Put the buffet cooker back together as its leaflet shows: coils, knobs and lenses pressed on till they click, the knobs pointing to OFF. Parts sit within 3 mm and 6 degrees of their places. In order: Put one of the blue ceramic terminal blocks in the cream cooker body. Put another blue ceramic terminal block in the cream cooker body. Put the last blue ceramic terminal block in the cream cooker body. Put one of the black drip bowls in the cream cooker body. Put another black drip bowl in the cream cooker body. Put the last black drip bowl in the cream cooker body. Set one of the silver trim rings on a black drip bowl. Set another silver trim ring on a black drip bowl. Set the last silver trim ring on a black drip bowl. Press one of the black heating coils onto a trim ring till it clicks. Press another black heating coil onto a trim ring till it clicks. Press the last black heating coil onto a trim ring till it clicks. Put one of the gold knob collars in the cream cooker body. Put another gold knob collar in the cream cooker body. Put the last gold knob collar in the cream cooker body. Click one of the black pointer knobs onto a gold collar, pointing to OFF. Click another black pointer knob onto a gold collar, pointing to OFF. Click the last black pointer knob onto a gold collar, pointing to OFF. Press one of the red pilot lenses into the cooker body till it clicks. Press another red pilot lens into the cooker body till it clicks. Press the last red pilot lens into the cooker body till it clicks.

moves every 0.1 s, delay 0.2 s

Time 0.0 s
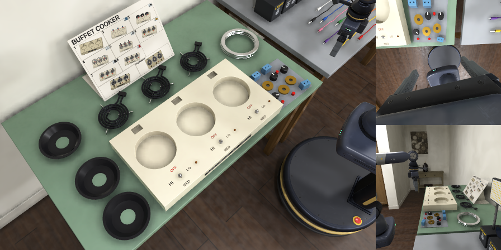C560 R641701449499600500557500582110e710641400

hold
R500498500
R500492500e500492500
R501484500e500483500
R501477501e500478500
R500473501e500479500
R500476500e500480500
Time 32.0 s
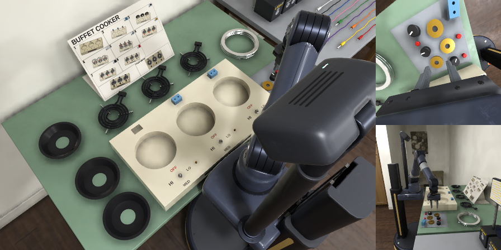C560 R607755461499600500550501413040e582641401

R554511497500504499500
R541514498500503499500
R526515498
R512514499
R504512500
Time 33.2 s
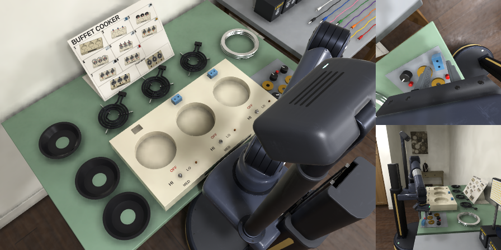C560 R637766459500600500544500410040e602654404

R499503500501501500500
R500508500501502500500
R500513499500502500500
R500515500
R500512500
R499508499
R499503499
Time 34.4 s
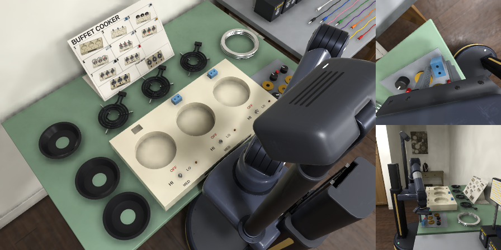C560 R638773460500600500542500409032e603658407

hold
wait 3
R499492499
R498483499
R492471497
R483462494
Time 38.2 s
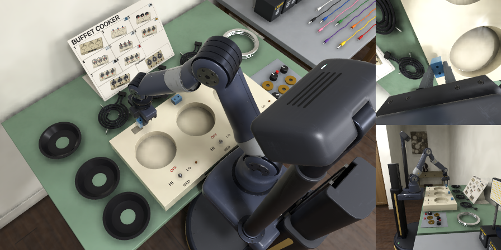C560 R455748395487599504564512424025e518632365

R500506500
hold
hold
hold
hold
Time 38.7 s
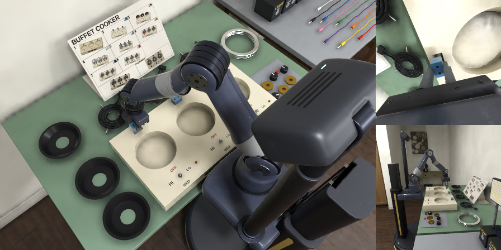C560 R450752394486599504565512425025e513635366

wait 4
R502499501
hold
hold
hold
R501500500
R501503500
R501505500501500500500
R501505500
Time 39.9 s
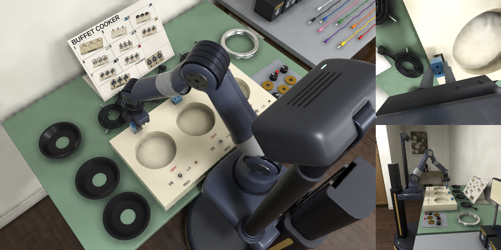C560 R450753394486599504565512425025e513635366

R501504500
R502504500
R504502500
R505500500
R504500500499500496500
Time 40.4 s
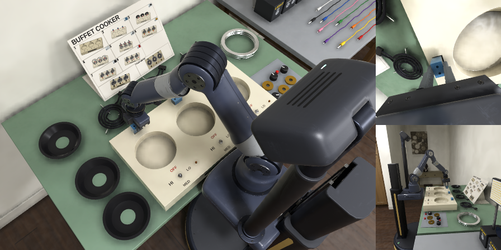C560 R450755394486599505565513425025e511636366

R502501500498500492500
R501502501498500490500
R500503501498500491500
R501504501499500494500
R501504501
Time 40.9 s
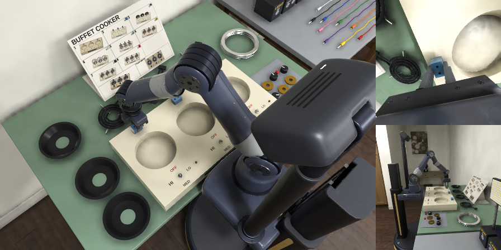C560 R451756394497600502565504424025e508638367

R501504501
R501505501
R501504501
hold
hold
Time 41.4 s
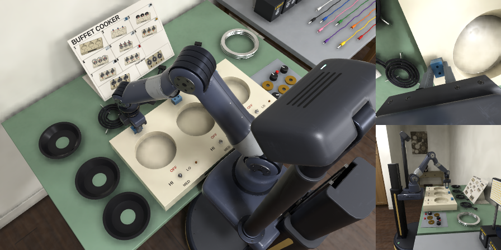C560 R450759394500600501565501424025e505641368

R501499500500500500500
hold
hold
hold
R501499500500500500515
R501499500500500500510
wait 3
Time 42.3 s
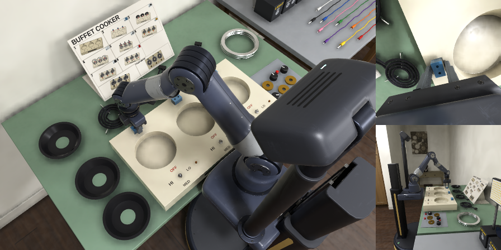C560 R450759394500600501565501424035e505642368

hold
R501493500
R500486500500499500500
R493478500501494499500
R484474499502487498500
R471479499504477497500
R461490499506469496490
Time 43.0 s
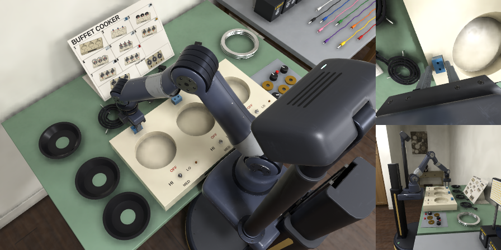C560 R449754394501600502568501427035e507640367

R456499499507465496500
R454503498507464497500
R454506499507465499500
R454508499507465500500
R454509498508465501500
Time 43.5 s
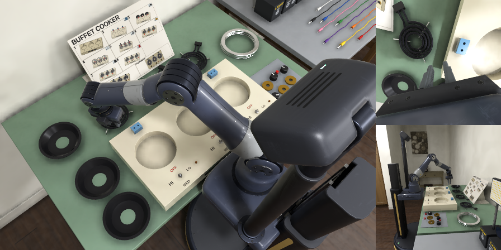C560 R428749393503599514597500475025e496649363

R454508498508465502500
R453508498507465503500
R452509498507465504500
R453510497506465505500
R453510496506465506500
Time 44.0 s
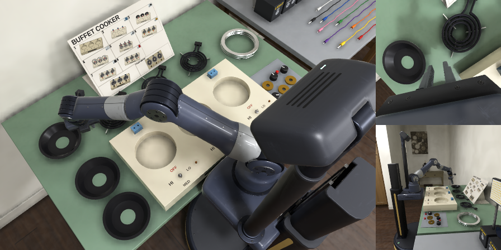C560 R402754392489596526592500540025e484664360

R453511496505465507500
R454513495504466508500
R464515497502475506500
R474516498501484504500
R486515499500492503500
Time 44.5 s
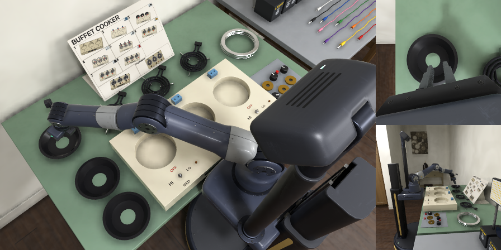C560 R376760390463591520548500588025e476682361

R497512500
R501506500500500501500
hold
hold
hold
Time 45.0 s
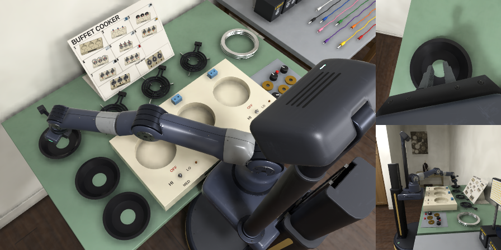C560 R368768389457589515534500594025e474695362

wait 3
R501504499
R501510499
R501517498500500501500
R501519499
R502516499
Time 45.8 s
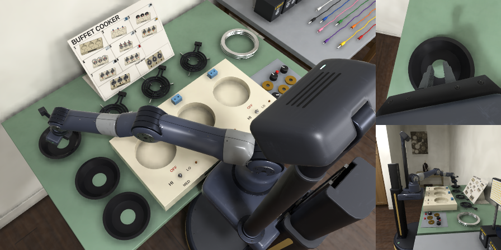C560 R368771389457589515534500594025e473697362

R502511500500500501511
R501505500
hold
hold
hold
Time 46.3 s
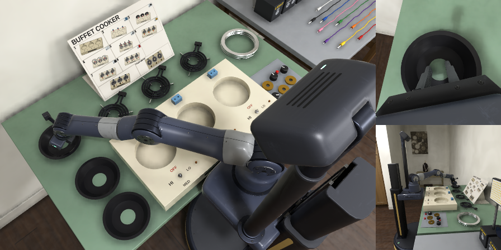C560 R368777388456588515534501594035e473700362

hold
R502494500
R502486501
R505470501501499500500
R511459501500498500500
R521454502500497500500
R533459504500496500500
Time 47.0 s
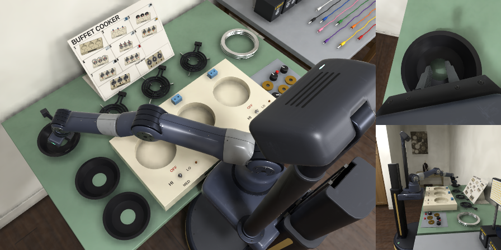C560 R369769389456588515533500594035e474695362

R543469505500495500500
R550478506500494499500
R553487506500494499500
R554492506500494500500
R555496506499494500500
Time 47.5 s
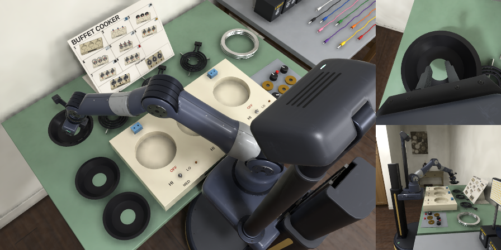C560 R392752392455588511524500597035e489658364

R554497507499495499500
R555497507500495499500
R554497506500494499500
R554498506500494499500
R553498506500495500500
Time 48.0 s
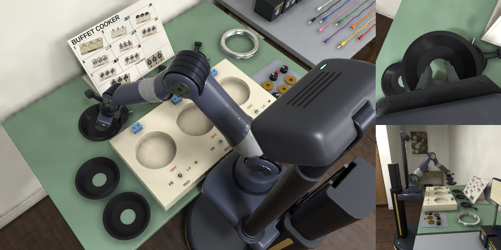C560 R419751395454589506514500599035e502644367

R554498506500495500500
R555497507500494499500
R554497507499494499500
R554498506499494500500
R553498506500494500500
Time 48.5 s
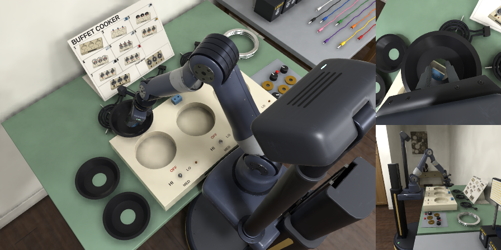C560 R448750399454589502504500600035e518633369

R554498507500494500500
R555498507500494500500
R554498506500494499500
R553499506500494499500
R553501507500495500500
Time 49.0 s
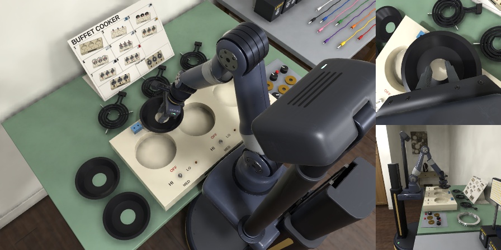C560 R477749402454589496493500600035e533626371

R552506507500495500500
R548511506500495499500
R536517504
R523521503500498499500
R511519502
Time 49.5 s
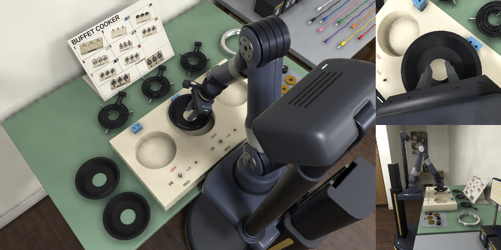C560 R504753406454589492484500599035e546625375

R504514500
R501507499
hold
hold
hold
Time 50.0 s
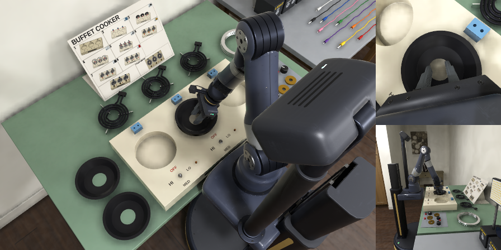C560 R508760406455589492483500598035e545629384

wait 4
R499505500500500501500
R499511500
R500512500
R501510500
R501506500
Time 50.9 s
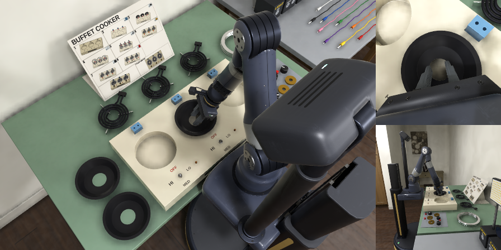C560 R508763406455589492482500598035e544631387

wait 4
R500500499
R499500499
hold
R500500500
hold
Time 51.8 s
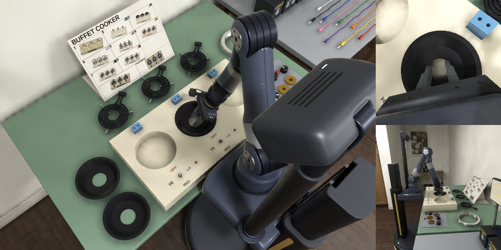C560 R508766406455589492482500598035e543632390

hold
R501500500500500500490
hold
R500500500500500500496
hold
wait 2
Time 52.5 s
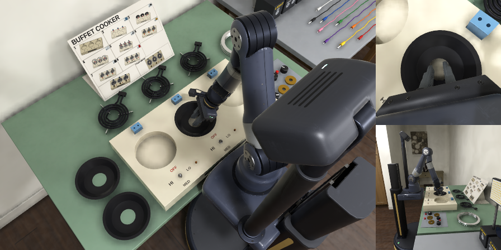C560 R508766406455589492482500598025e543633390

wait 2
R500492499
R498485498
R488480491500500499500
R475479484501500497500
R460482475501500495500
R451488469501500493500
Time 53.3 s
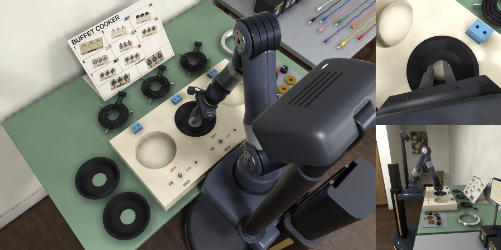C560 R505760405455589492483500598025e543629383

R446494466501500492500
R445497466502500492500
R445499466502500492500
R445499466501500492500
R445499466501500492500
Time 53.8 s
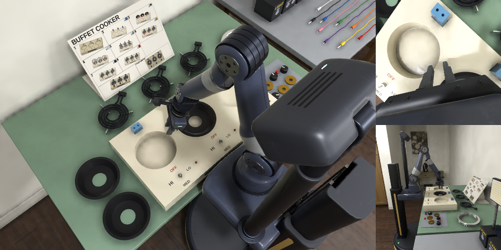C560 R479755388468594494483500598025e531626366

R445499466501500493500
R445499466501500493500
R446499466501501492500
R445500466501501492500
R445502466501500492500
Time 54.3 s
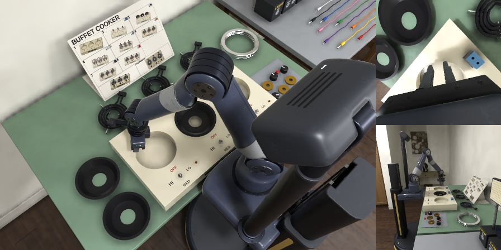C560 R446754367484599497482500598025e508635354

R449509468501500493500
R454516471501500494500
R466523479501500496500
R480527487500500498500
R492523494
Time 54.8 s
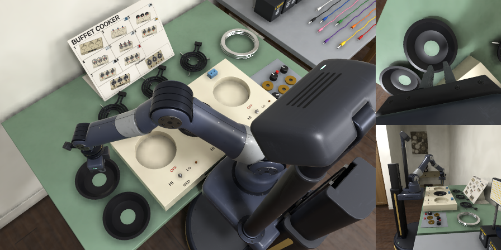C560 R420758351497600500483500599025e491651347

R498515498
R501507500
R501502501500500500500
hold
R501499500
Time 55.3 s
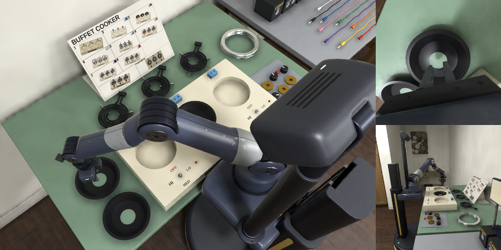C560 R414769347500600500483500599025e483661345

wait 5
R502499501
hold
hold
hold
R501504499
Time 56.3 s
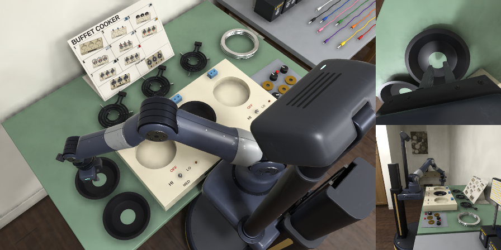C560 R414769348500600500483500599025e483661345

R501511499
R501518499
R502520500500499501500
R502517500
R501512500500500500510
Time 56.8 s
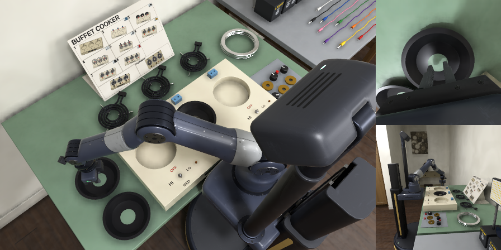C560 R414775347500600500483500599025e482664345

hold
R501501500
hold
hold
hold
R501494500
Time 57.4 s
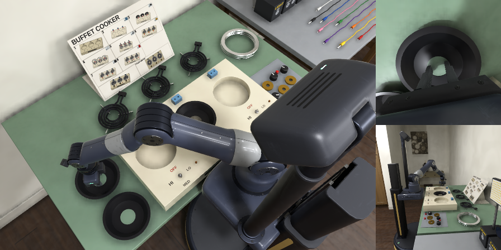C560 R414779347500600500483500598032e480667345

R502485501
R505470502
R511458504
R522456509
R532462514
R541471518
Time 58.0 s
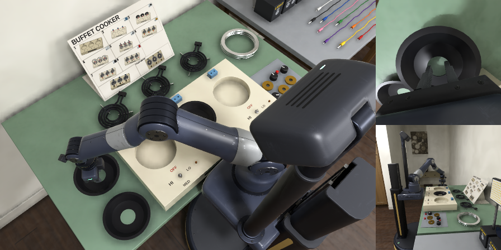C560 R416768348500600500482500598032e485659346

R547480520
R550488521
R551494522
R552498522
R552500522
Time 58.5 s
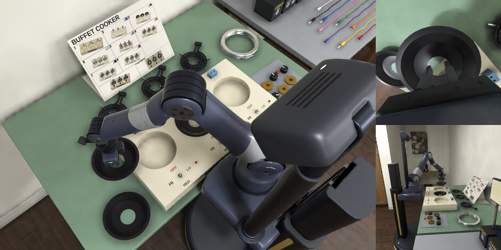C560 R438754358499600500482500598032e502640350

R548502520
R544504519
R534508514
R522512509
R510513504
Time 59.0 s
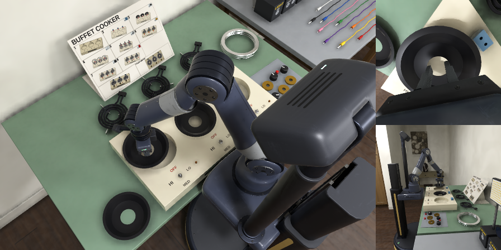C560 R465755369499600500482500598032e516631355

R504511502
R501506500
hold
R501499500
hold
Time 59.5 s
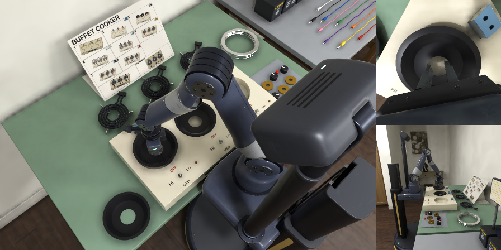C560 R470761372500600500483500598032e514632358

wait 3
R500505500
R500510499
R501512499
R501510500
R501505500
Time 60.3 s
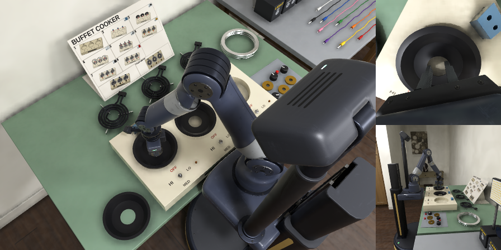C560 R470764371500600500483500598032e512633358

R501501500
hold
hold
R501499501500500501490
R501499501500500501490
R501500500500500500490
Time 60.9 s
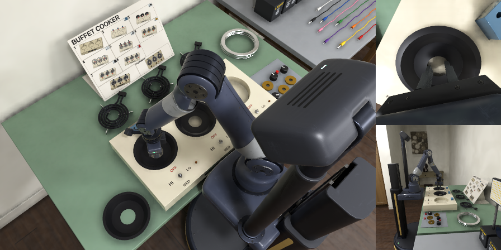C560 R470767371500600500482500598032e510635359

hold
hold
hold
hold
hold
